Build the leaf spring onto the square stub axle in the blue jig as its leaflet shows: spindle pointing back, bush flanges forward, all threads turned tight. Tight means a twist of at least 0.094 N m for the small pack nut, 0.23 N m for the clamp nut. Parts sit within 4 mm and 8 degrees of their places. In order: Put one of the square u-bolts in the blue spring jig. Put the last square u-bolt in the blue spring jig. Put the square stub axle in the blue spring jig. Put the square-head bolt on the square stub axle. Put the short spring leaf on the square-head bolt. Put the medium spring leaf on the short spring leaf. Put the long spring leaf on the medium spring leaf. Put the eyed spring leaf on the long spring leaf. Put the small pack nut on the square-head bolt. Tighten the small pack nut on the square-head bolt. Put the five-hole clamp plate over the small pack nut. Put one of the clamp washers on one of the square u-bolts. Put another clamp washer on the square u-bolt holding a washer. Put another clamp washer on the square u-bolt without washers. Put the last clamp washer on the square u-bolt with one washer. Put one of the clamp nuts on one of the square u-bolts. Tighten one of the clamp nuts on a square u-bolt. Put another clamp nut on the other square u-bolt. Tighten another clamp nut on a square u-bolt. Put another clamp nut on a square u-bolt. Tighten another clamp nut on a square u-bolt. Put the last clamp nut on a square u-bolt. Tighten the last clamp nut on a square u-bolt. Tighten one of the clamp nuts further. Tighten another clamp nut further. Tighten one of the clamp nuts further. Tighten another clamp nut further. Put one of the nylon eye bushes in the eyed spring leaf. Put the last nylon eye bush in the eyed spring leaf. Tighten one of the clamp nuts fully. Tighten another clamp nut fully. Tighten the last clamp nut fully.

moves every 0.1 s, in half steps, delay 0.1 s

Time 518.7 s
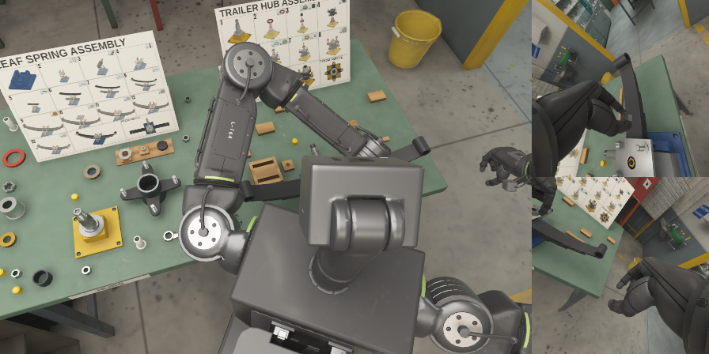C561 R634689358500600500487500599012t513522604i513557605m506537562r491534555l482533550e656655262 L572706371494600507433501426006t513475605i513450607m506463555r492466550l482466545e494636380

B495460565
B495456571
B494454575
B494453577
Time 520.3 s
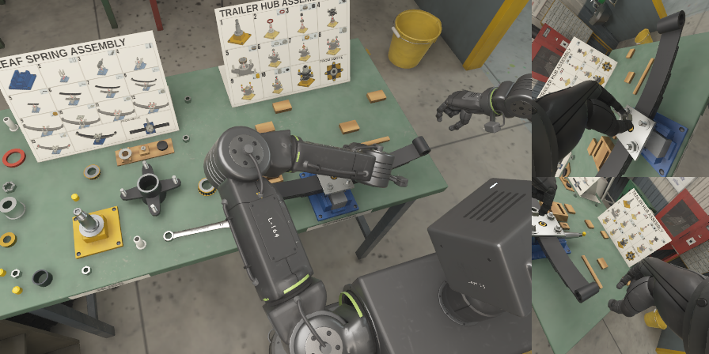C561 R619690395500600500433500574012t513522604i513557605m506537562r491534555l482533550e692655330 L561706370491600503487501401006t514475605i513450607m506463555r491465550l482466545e491636331

hold
hold
hold
hold
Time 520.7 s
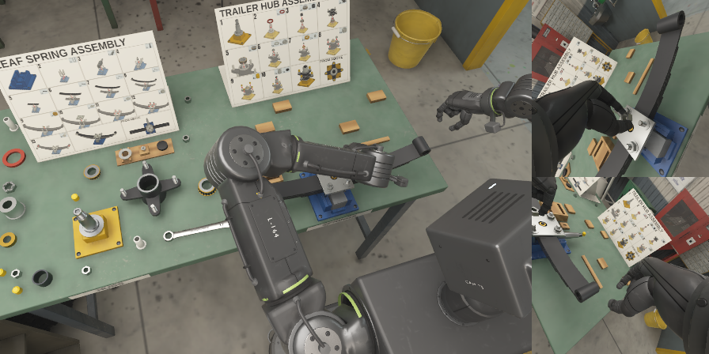C561 R619690395500600500433500574012t513522604i513557605m506537562r491534555l482533550e692655330 L561706370491600503487501401006t514475605i513450607m506463555r491465550l482466545e491636331

hold
L499502496500514500500t499492498
L501506496500528500500
L499510496500538500500
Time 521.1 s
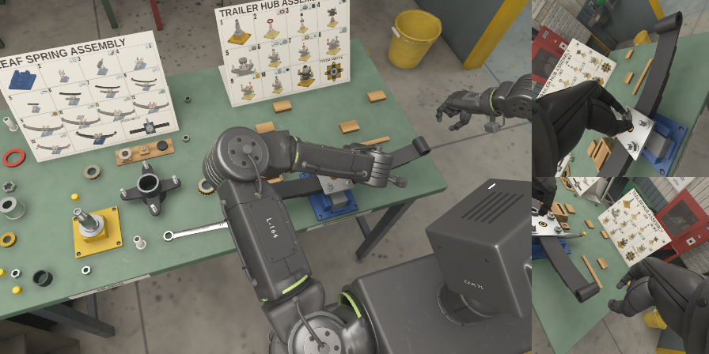C561 R619690395500600500433500574012t513522604i513557605m506537562r491534555l482533550e692655330 L561706370491600503485501401006t514475605i513450607m506463555r491465550l482466545e491636331

L497512495500540500500
L497512495501542498500
L499510496501542498500e476508488
L501510496501542498500e481500488
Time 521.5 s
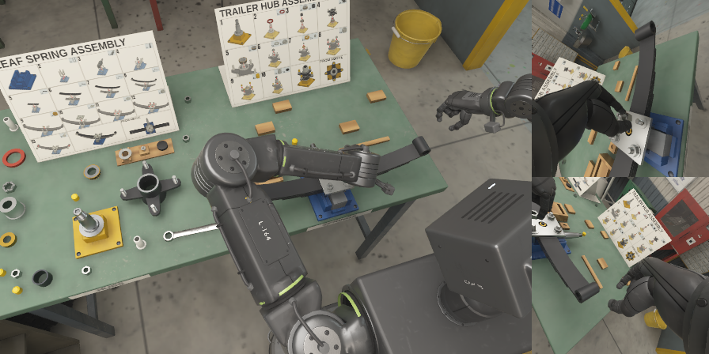C561 R619690395500600500433500574012t513522604i513557605m506537562r491534555l482533550e692655330 L561709369492600505459501409006t512475605i513450607m506463555r491465550l482466545e486639329

L499510496500540500500e484504491
L499512496500540500500e484504491
L499510497500540500500e486500491
L499514496501534498500
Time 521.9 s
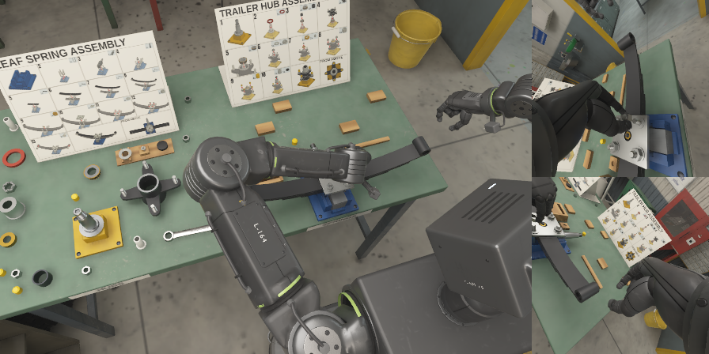C561 R619690395500600500433500574012t513522604i513557605m506537562r491534555l482533550e692655330 L561711369493600507437501422006t512475605i513450607m506463555r491465550l482466545e483639327

L499514497501524498500
L499514496500514500500
hold
L499504497
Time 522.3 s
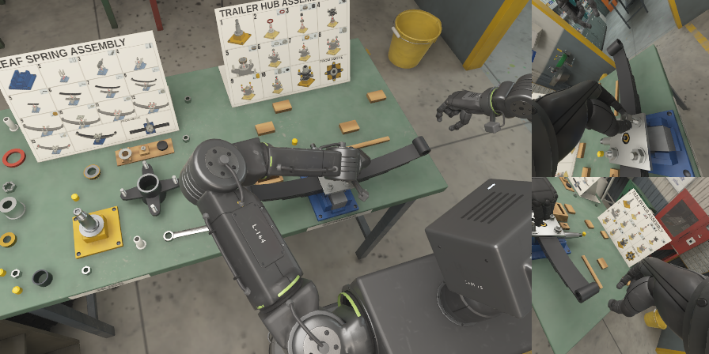C561 R619690395500600500433500574012t513522604i513557605m506537562r491534555l482533550e692655330 L561714369495600508427501432006t512475605i513450607m506463555r491465550l482466545e482640327

hold
hold
hold
Lt502492498
hold
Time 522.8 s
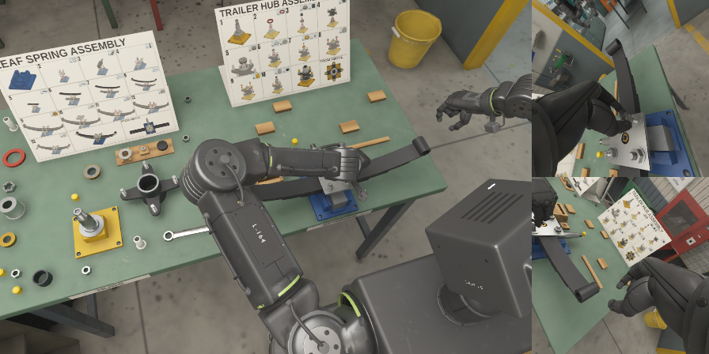C561 R619690395500600500433500574012t513522604i513557605m506537562r491534555l482533550e692655330 L561714369495600508427501432006t512475605i513450607m506463555r491465550l482466545e482640327

hold
hold
hold
L497500495
hold
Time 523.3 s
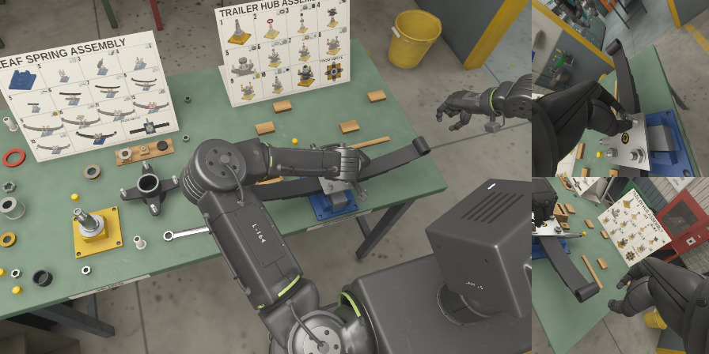C561 R619690395500600500433500574012t513522604i513557605m506537562r491534555l482533550e692655330 L561714369495600508427501432006t514475605i513450607m506463555r491465550l482466545e482640327

hold
L499498497
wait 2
L499500497501500498500
L498502499501502496500t500492498
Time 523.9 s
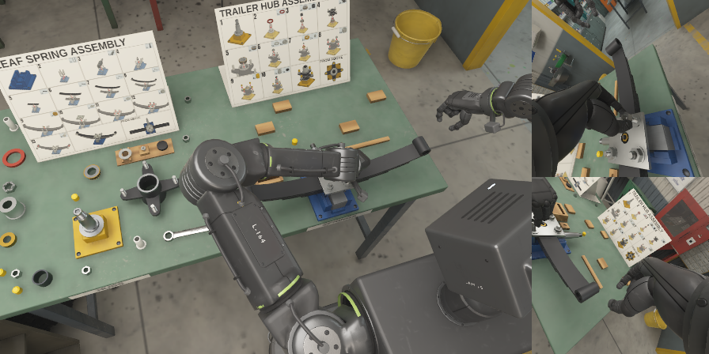C561 R619690395500600500433500574012t513522604i513557605m506537562r491534555l482533550e692655330 L561714369495600508427501432006t514475605i513450607m506463555r491465550l482466545e481640327

L498504499
L498506499
L499508497
L499508497
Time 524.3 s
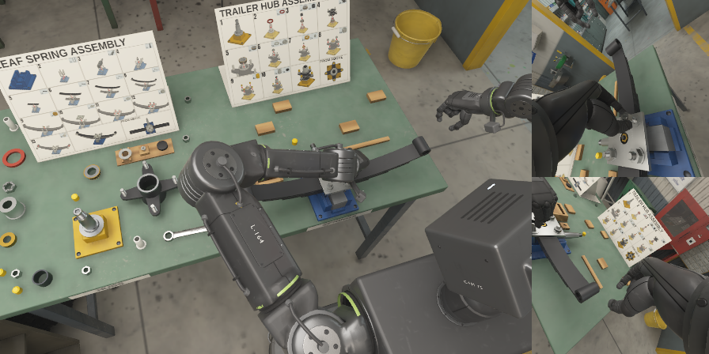C561 R619690395500600500433500574012t513522604i513557605m506537562r491534555l482533550e692655330 L561715369496600508426503433006t513475605i513450607m506463555r491465550l482466545e481641327

L499508497
L499506497
hold
hold
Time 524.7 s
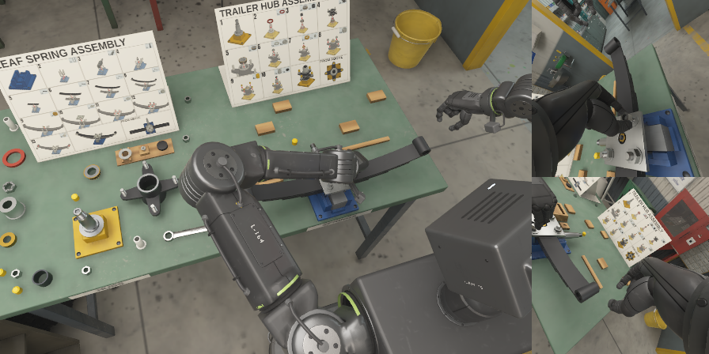C561 R619690395500600500433500574012t513522604i513557605m506537562r491534555l482533550e692655330 L561717369496600508426503433006t513475605i513450607m506463555r491465550l482466545e481643327

hold
L497504495502498494500
L497508495503498490500
L497510495503500490500
L497510497
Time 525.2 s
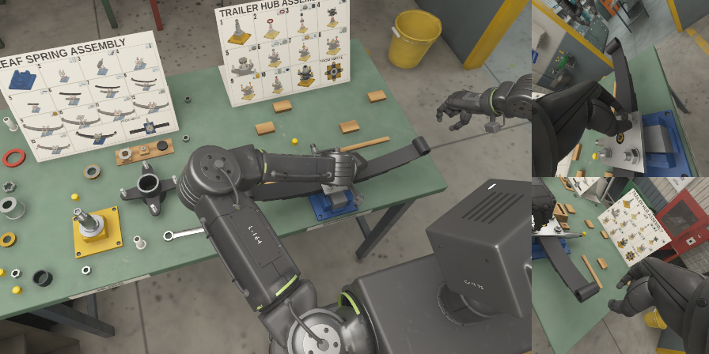C561 R619690395500600500433500574012t513522604i513557605m506537562r491534555l482533550e692655330 L561718369499600509427506432006t513475605i513450607m506463555r491465550l482466545e479645327

hold
hold
hold
hold
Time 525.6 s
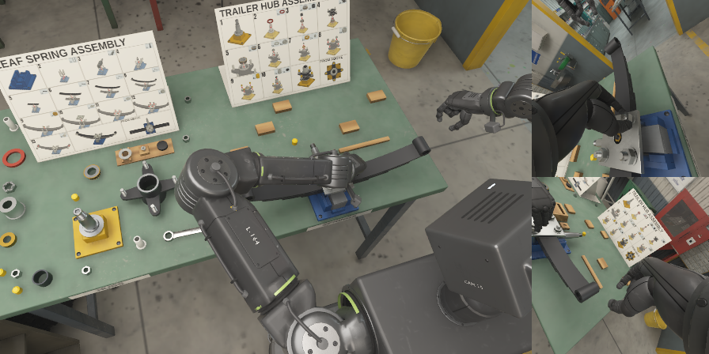C561 R619690395500600500433500574012t513522604i513557605m506537562r491534555l482533550e692655330 L561719369501600509427507432006t513475605i513449607m506463555r491465550l482466545e478647326

Lt500494499i501506499m500500501
Lt500502500i500499500r500500501l500500501
Lt500505500i500496500m500500502r500500502l500500502
Lm500500503r500500503
Lt501503500l500500502
Lm500500502
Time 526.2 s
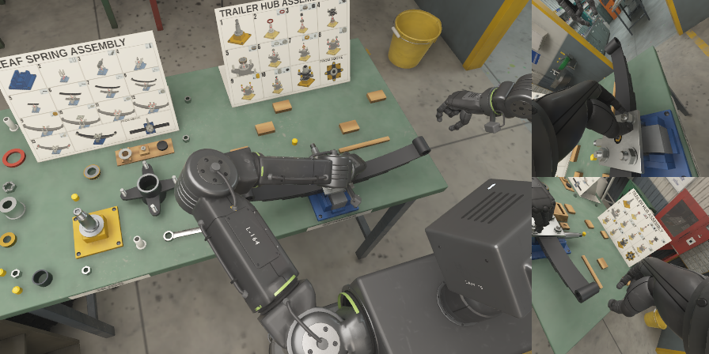C561 R619690395500600500433500574012t513522604i513557605m506537562r491534555l482533550e692655330 L561719369501600509427507432011t513478605i513447607m506463558r491465551l482466546e478647326

Lr500500502
Lt501498500i500502500m500500501l501501501
Lt500494499i500506499m500500501
Lt500490499i501510499
Lt498490498i501510498m500500501l500500501
hold
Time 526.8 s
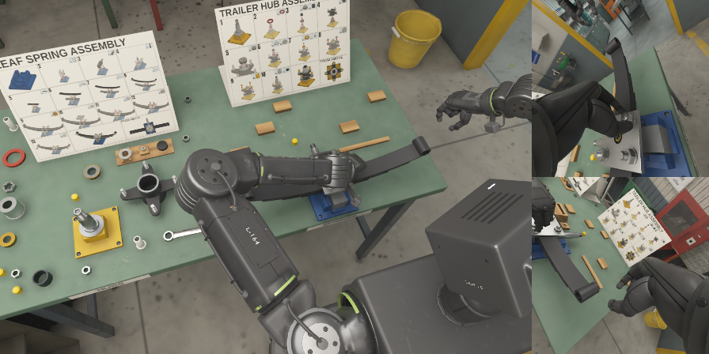C561 R619690395500600500433500574012t513522604i513557605m506537562r491534555l482533550e692655330 L561719369501600509427507432007t514475605i513449607m506463560r491465554l482467548e478647326

Li502508498r500500501
L499500497t497492499i503508498m500500501
Li504509498
Lt496491498i504509497
